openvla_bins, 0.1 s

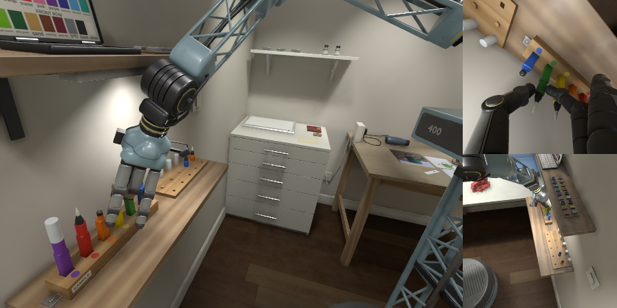R -253 77 583, -49 74 47, 26 63 -73, 18, tips 0 -21 176, 30 106 172, 0 21 178, -30 110 169. Base. Camera 443, 7 -91 -41

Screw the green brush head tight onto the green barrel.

128 128 128 140 111 117 34 128 127 128 128 128 128 128 129 129 128 128 128 128 128 128
